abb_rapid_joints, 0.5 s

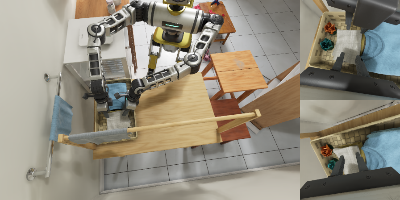R joints 98 31 -109 58 -80 64 -86, 641 -239 79, 29 8 -95, -89 -36 -30, 35. L joints 90 -11 -98 45 85 -53 -13, 604 -149 79, 42 -34 -84, -89 -36 -29, 35. Torso joints 282. Base. Camera 829 60 885, -38 -10 -92, -26 97 0
T_ROB_R: MoveAbsJ [98.1,30.8,-108.8,58.1,-79.5,64.2,-85.5], vmax, fine, tool0;
T_ROB_R: g_MoveTo 34.9;
T_ROB_L: MoveAbsJ [89.8,-10.9,-97.8,44.8,84.5,-53.4,-12.7], vmax, fine, tool0;
T_ROB_L: g_MoveTo 34.9;
Set_torso [282.1];
Set_base [0.0,0.0,0.0];

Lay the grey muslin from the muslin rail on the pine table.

T_ROB_R: MoveAbsJ [102.8,33.5,-107.2,61.8,-79.0,66.8,-84.9], vmax, fine, tool0;
T_ROB_L: MoveAbsJ [96.8,-5.8,-98.7,55.5,84.8,-56.3,-7.0], vmax, fine, tool0;
Set_torso [281.0];
